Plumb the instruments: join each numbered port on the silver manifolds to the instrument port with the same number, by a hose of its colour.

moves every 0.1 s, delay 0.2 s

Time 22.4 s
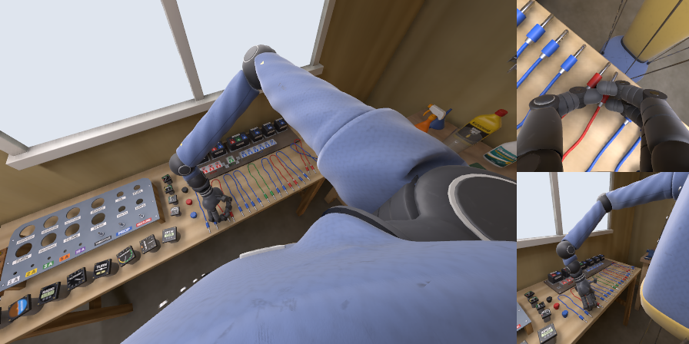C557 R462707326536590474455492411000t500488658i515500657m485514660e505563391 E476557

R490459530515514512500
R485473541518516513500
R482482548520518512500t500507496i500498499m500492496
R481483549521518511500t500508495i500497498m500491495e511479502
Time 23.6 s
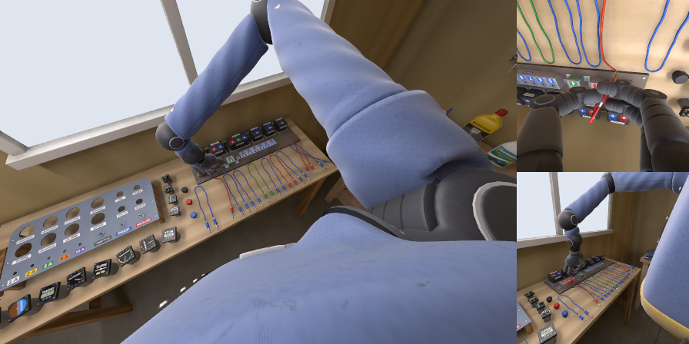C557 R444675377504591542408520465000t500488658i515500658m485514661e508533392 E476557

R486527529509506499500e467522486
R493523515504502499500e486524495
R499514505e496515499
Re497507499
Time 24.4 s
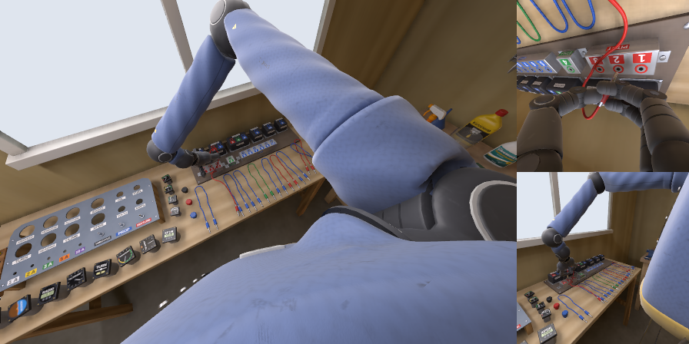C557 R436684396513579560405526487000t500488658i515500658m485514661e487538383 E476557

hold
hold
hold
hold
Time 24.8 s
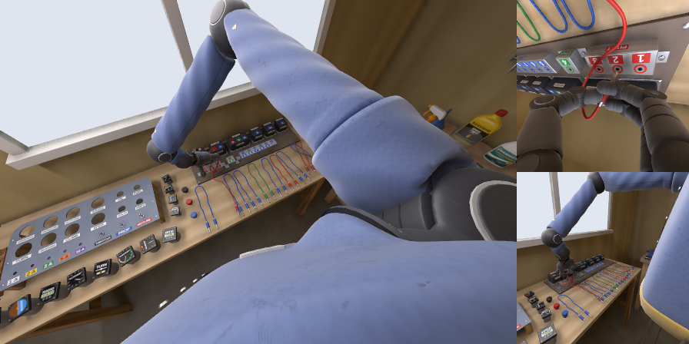C557 R436684396513578561405527486000t500488659i515500658m485514661e487538383 E476557

hold
R499499499
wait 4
R499502500
R499506502
R500508503
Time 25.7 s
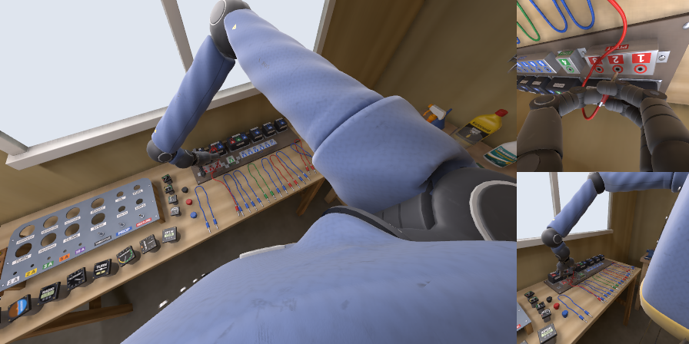C557 R436684396513579560405526486000t500488659i515500658m485514661e487538383 E476557

R500508503
R500506503
R499504503
R499502503
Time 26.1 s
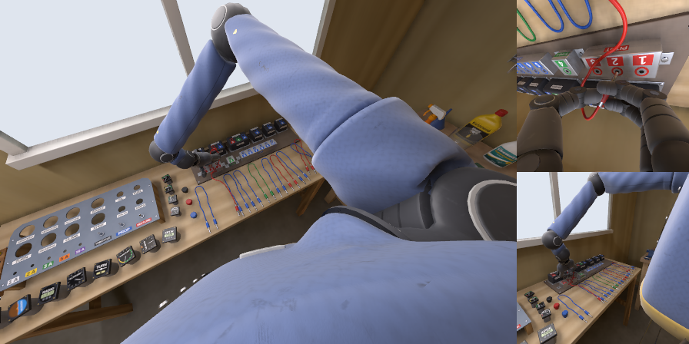C557 R436688398513579560405527486000t500488659i515500658m485514661e487541383 E476557

R499501502
hold
R499500499
hold
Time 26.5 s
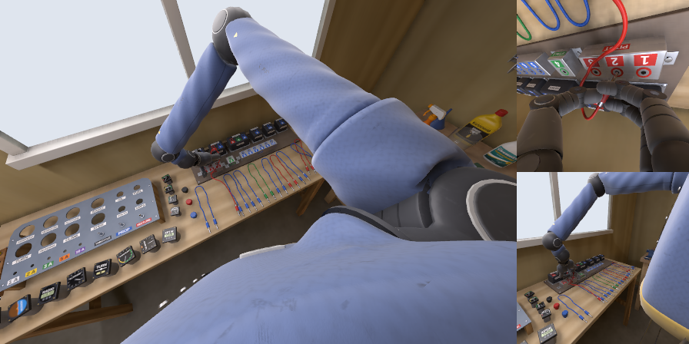C557 R436689399513579560405527486000t500488659i515500658m485514661e487542384 E476557

R500500498
R499499495t500507496m500492496
R498497492t500506496
R498496490
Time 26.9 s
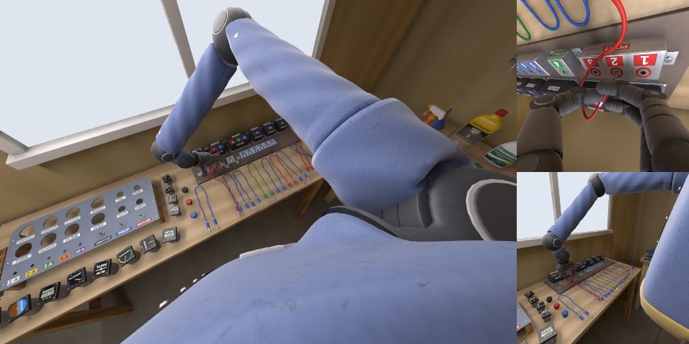C557 R436690399513579560405527486000t500488659i515500658m485514661e487543384 E476557

R498497490t500503497i500501500m500494497
R498498490t500504497i500500499
R498499491i500501500
R498500493
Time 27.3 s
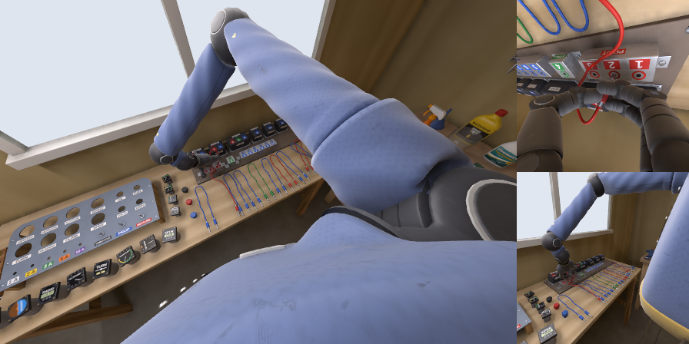C557 R436689397513579561405526486000t500487659i515500658m485514661e486543383 E476557

R499501494
R499500495i500499500
hold
hold
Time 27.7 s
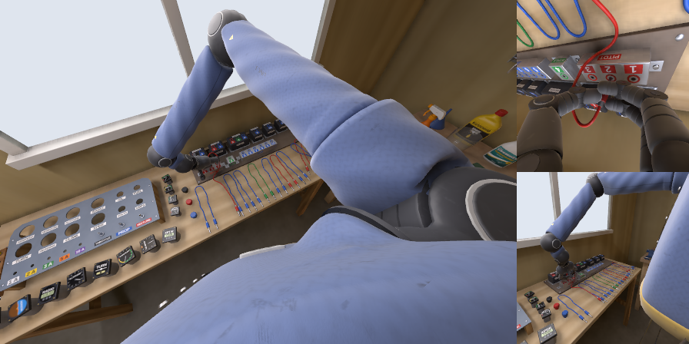C557 R435689394513578561405526486000t500487659i515501658m485515661e485543382 E476557

hold
R500500499t500507496i500498499m500491496
R500502499t500509494i500496497m500489494
R500504498
R500505498t500511493i500495497m500487493
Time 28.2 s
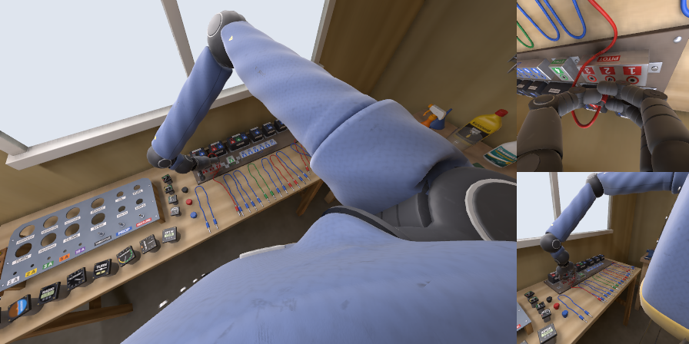C557 R435690393513578561405526486000t500487659i515500658m485515662e484544382 E476557

R499505498t500513492i500494496m500485492
R500506499t500515490i500492495m500484491
R500507499500500500500t500517489i500491495m500482490
R500506499t500519488i500490494m500480489
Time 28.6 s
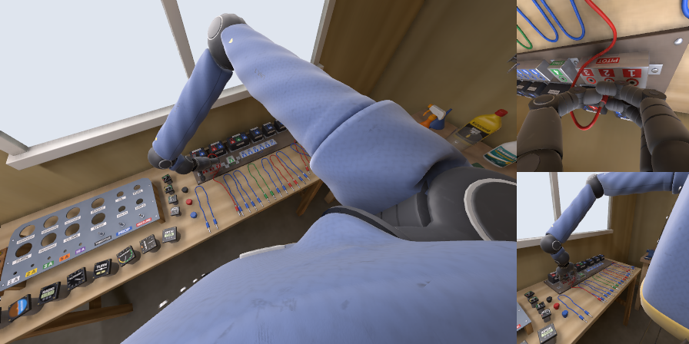C557 R435691394513578561404526487000t500487658i515499657m485515661e484545382 E476557

R500506498497500501500t500519487i500490493m500480488
R500507498492500501500m500479488
R500507498488500502500t500519487
R500508497486500503500
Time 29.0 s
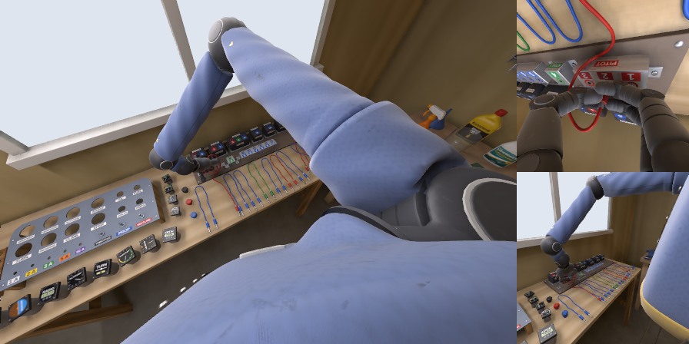C557 R435693394513579560404526486000t500488658i515497657m485515661e485547383 E476557

R500509497486500503500
R499509497486500502500
R499511496488499502500
R499509496
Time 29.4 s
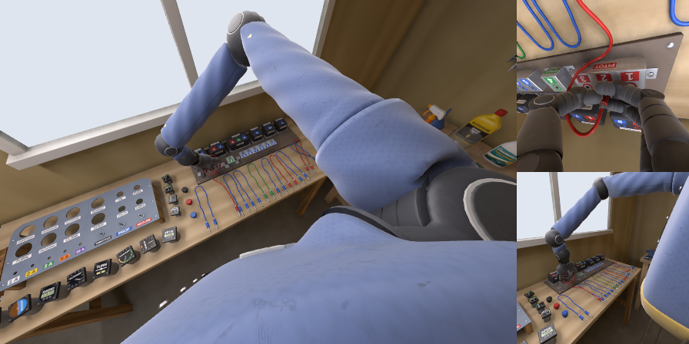C557 R434694394510588546403519483000t500488657i515497656m485514660e497545389 E476557

R499508496497500500500
R498509497499500499500
R499510497
R499512498499500499500
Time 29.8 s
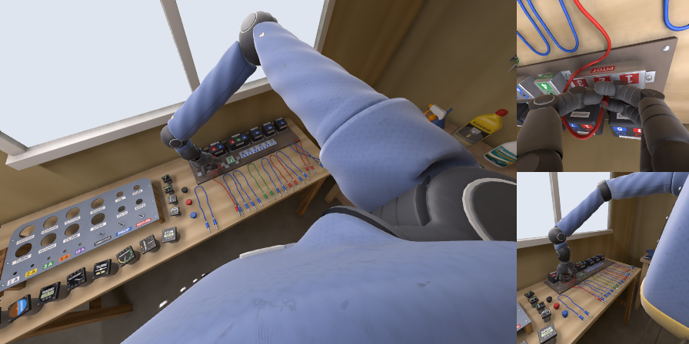C557 R434696393508592538403516481000t500488657i515497656m485514660e503546391 E476557

R500513498
hold
hold
R500507497t500510495i500496497m500490496
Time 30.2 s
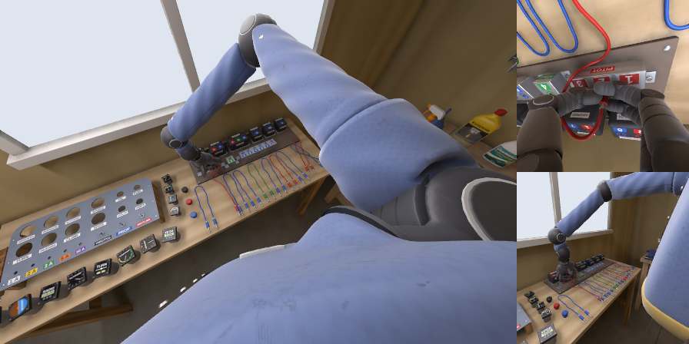C557 R434697395508592538403516482000t500488656i515496655m485514659e502547392 E476557

R500503497t500500501i500500501m500499500
R500502496t500498500i500502500m500501500
R500501496t500497500i500503500m500503500
R501491491t500497500i500505500m500504500
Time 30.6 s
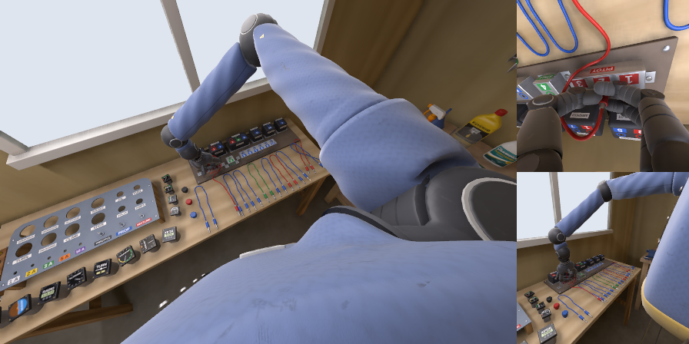C557 R434697394508592537403516482000t500487656i515496656m485514659e503547392 E476557

R502479484t500495501i500514502m500506500
R504466473t500497501i500517503m500505500e496476498
R505459465500499500500t500498501i500515503m500503500
R506465464496493500500t500499501i500509503m500498500
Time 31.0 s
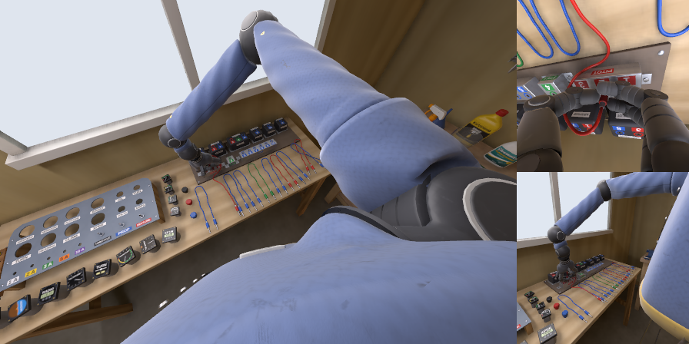C557 R435693390509593537403516481005t500483657i515502656m485518660e504545391 E476557

R509478470492485500500t500499501i500505502
R510493482489479500500
R510505492487476499500e540499512
R509511497486475498500
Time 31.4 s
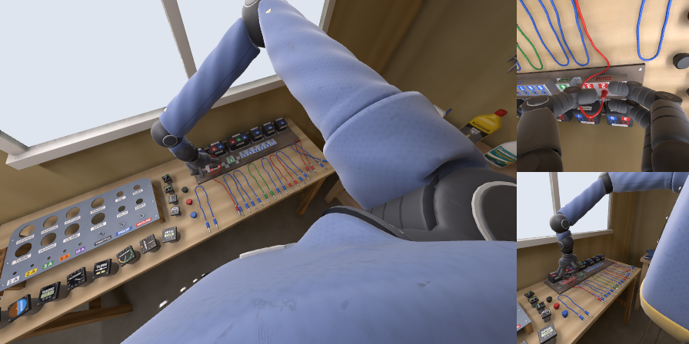C557 R438680377504594533406515470015t500480658i515517659m485519660e508534393 E476557

R507511497486474497500
R507510496486474496500
R507510496487475495500
R507510497487475494500e509516503
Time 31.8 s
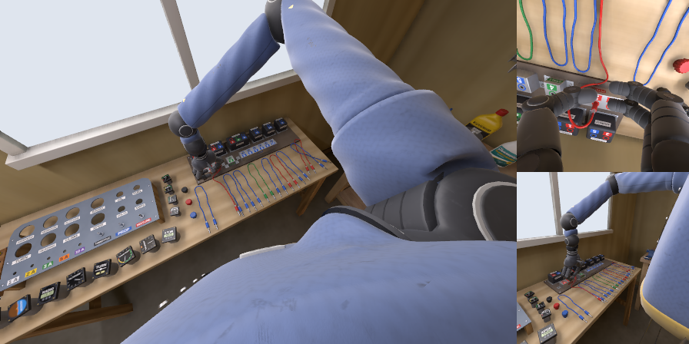C557 R441684374499599515423509437016t500480658i515518660m485518660e521534396 E476557

R507510498488475492500e499519501
R508511498490475491500e484511497
R507513497491475491500
R505521496492477491500
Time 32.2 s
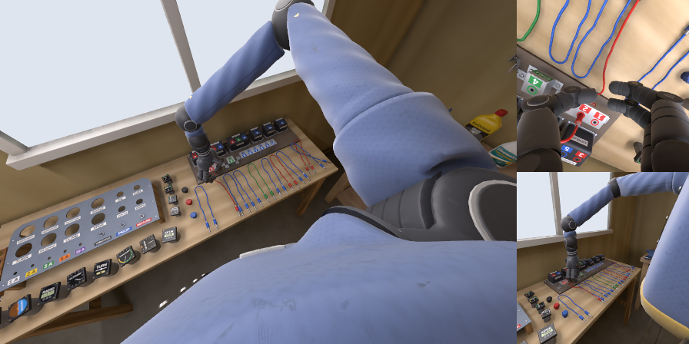C557 R445689373506600497452500413016t500480658i515518660m485518660e524539397 E476557

R505531496494480491500
R503531497497488494500
R501524499e495532498
R500513500e505526501
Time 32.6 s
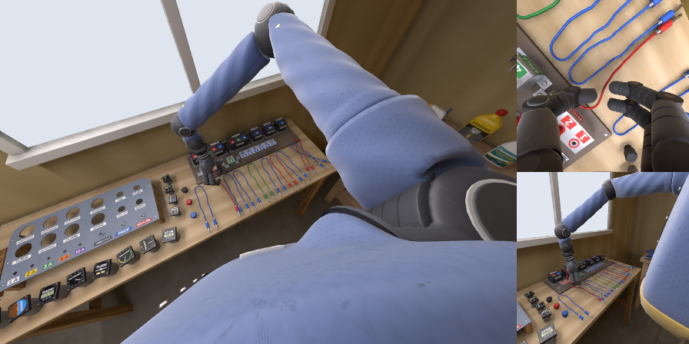C557 R448698372521597490483493402016t500480658i515518660m485518660e512544394 E476557

Re504515501
hold
R499498498
hold
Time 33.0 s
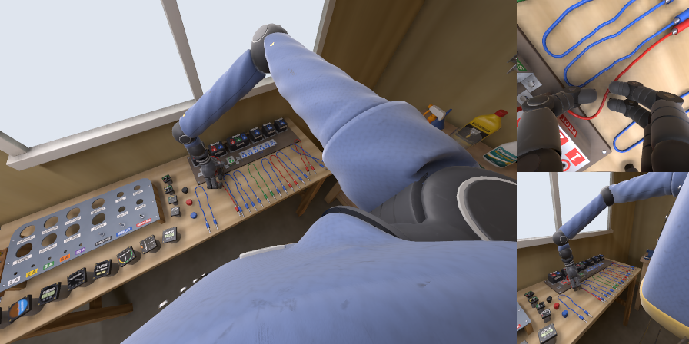C557 R449705372524597489486493401016t500480658i515518660m485518660e511553393 E476557

hold
hold
hold
hold
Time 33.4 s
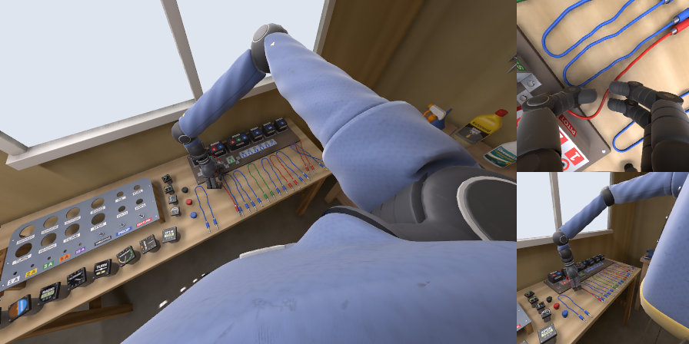C557 R449705372524597490486493401016t500480658i515518660m485518660e511553394 E476557

hold
hold
R498500497501499500500
R496501496501499501500
R496502496
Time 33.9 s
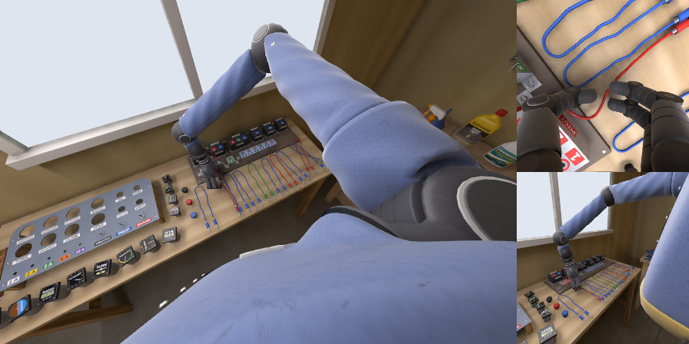C557 R449705372523597490486493401016t500480658i515518660m485518660e511553394 E476557

R498503498
R499504499
R499505499
R499505498
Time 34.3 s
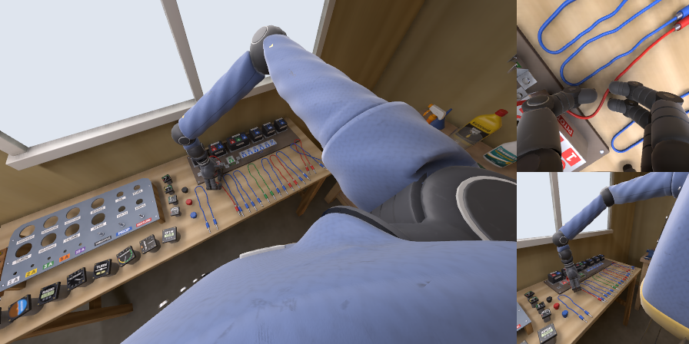C557 R448707371523597491487494401016t500480658i515518660m485518660e510554393 E476557

R500504498
R500498499
hold
hold
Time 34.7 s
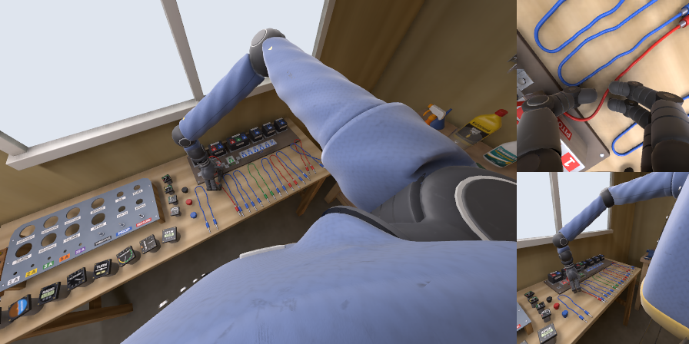C557 R447708371523597492487494401016t500480658i515518660m485518660e510556393 E476557

hold
hold
hold
R501499494500504499500
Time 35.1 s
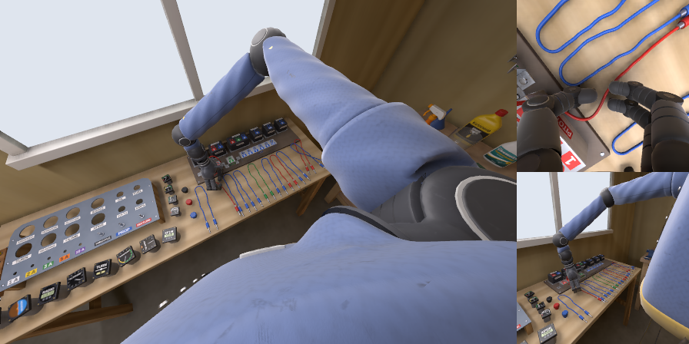C557 R447708371523597491487494401016t500480658i515518660m485518660e510555393 E476557

R502498488499509498500t500500501
R504499482498515497500
R506500478497518496500
R507501474497519496500
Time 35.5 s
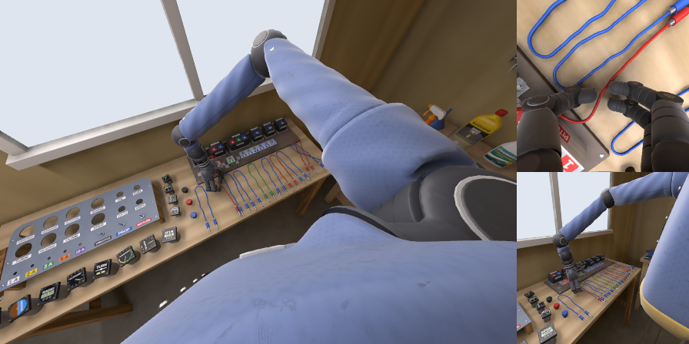C557 R448707368523597488478493403016t500480659i515518660m485518660e511556393 E476557

R507500473497519496500
R507500472496516497500t500500499
R507499472495513497500e511513501
R508500472495511497500e510511501
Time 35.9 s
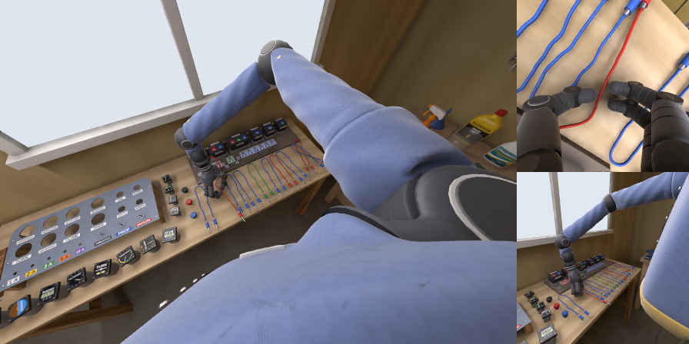C557 R451708357524595478452491413016t500480659i515518660m485518660e516563394 E476557

R508499472496509497500
R509499472496506498500
R510497473495503498500
R510493476496502498500
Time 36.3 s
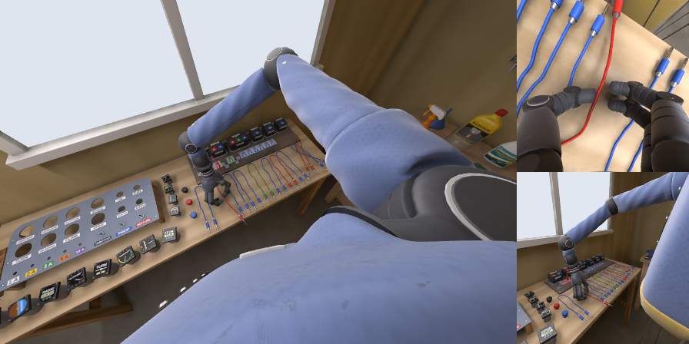C557 R455708346523592469439489421016t500480658i515518660m485518660e521567395 E476557

R509488478497501498500
R510489478497501499500
R511493478496500499500
R510496482496500499500e508502501
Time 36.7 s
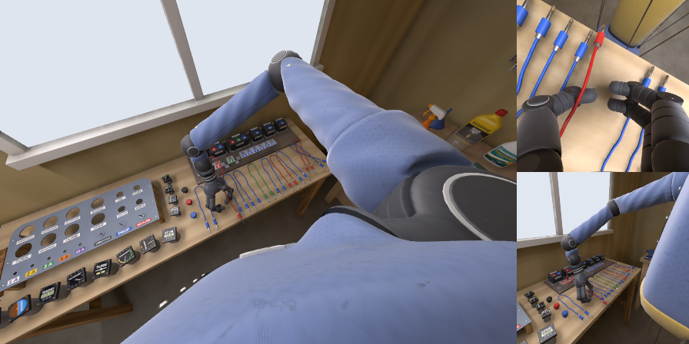C557 R459705336524590463437486424016t500480658i515518660m485518660e524570395 E476557

R507498487
R503499493
R500500496499500500500
hold
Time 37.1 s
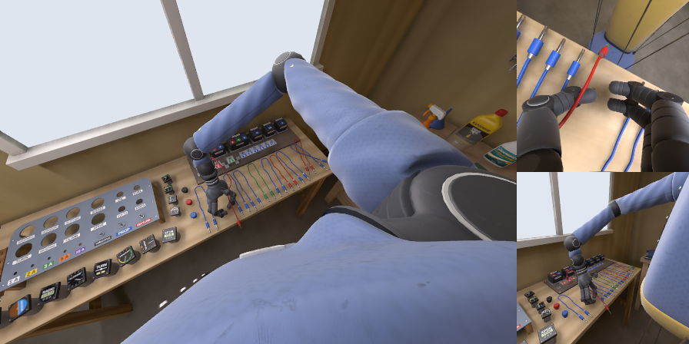C557 R463704330525588460437483424016t500480658i515518660m485518660e527571396 E476557

R500499499t500500501
hold
hold
hold
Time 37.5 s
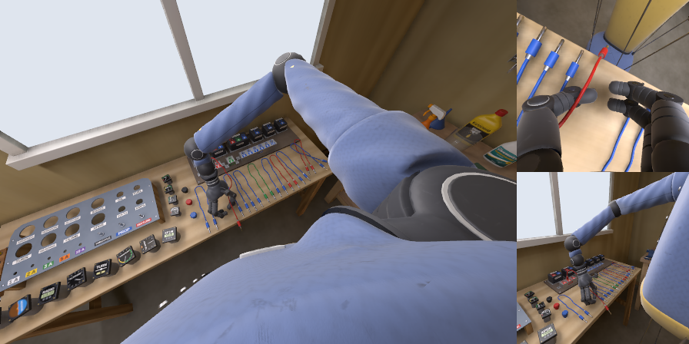C557 R463704329525588459437483425016t500480659i515518660m485518660e528571396 E476557

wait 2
R498494500503500500500
R495487501506500499500t500501499
R491481504510499499500
R487479508513499500500
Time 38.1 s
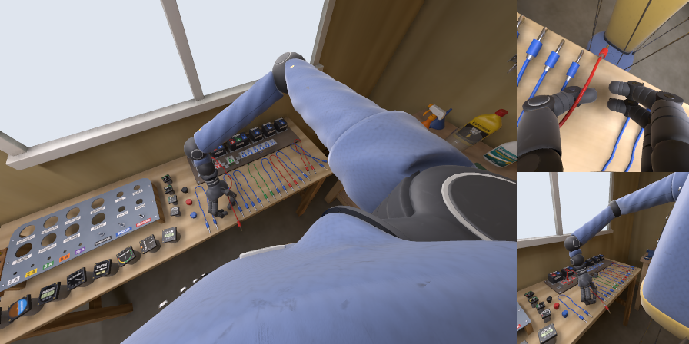C557 R463704330525588460437484424016t500480659i515518660m485518660e527571396 E476557

R483485511513499502500
R480493515512499504500
R479499517511498506500e487489498
R479502519511498507500
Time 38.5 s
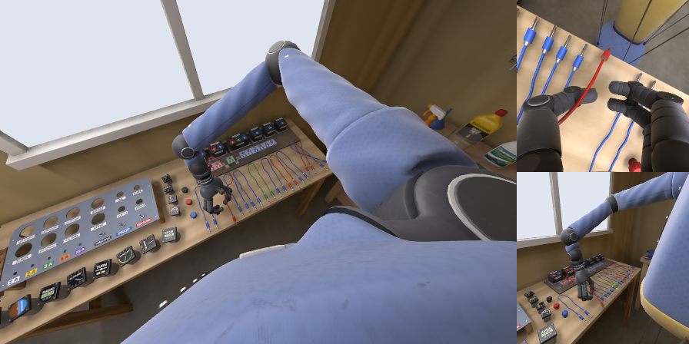C557 R457697334524594475437495422015t500480658i515518660m485518660e521563396 E476557

R481505519510499507500
R484508518509500507500
R488508515507500506500t500499500
R492505510505499505500
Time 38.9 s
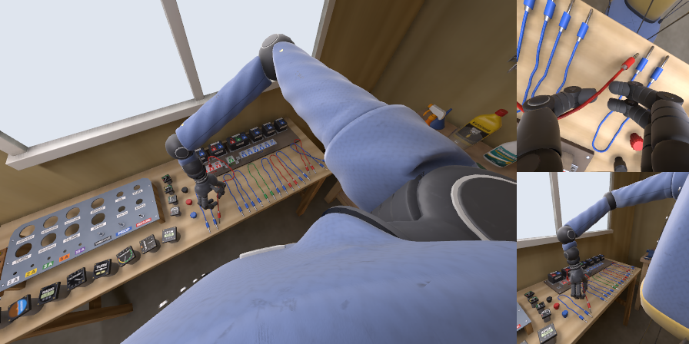C557 R449698342516598490439502421015t500480658i515518660m485518660e516559395 E476557

R496502504
hold
hold
Rt500501500
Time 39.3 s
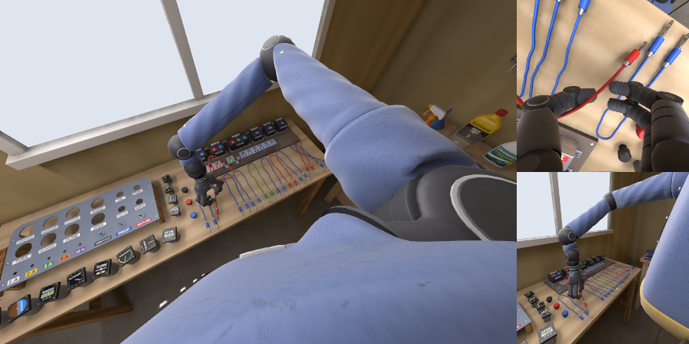C557 R445700347510599497440503420016t500479659i515518660m485518660e517560395 E476557

hold
hold
hold
hold
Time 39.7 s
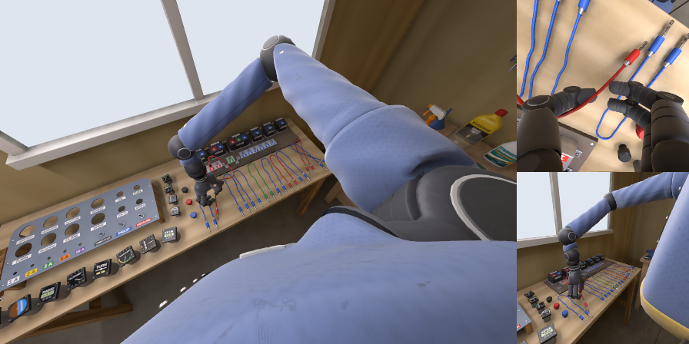C557 R445700347510600497440503420016t500480659i515518660m485518660e517560395 E476557

R501499503505500499500
R504500507510500498500
R507501511515500496500e471491492
R509501514519499493500
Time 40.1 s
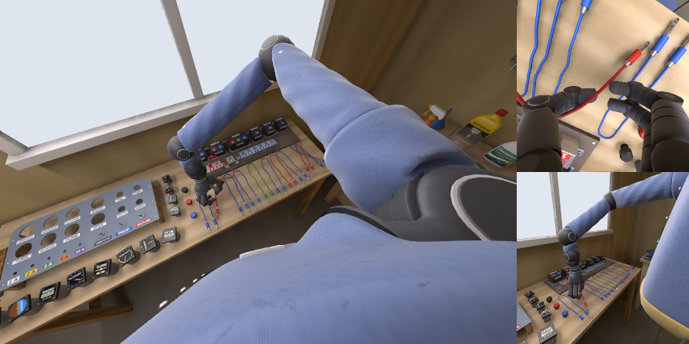C557 R445701349510599501440507420016t500480659i515518660m485518660e516560395 E476557

R509501513522499489500
R507501510522500487500
R506500506519500486500
R506499505516500487500e439501466
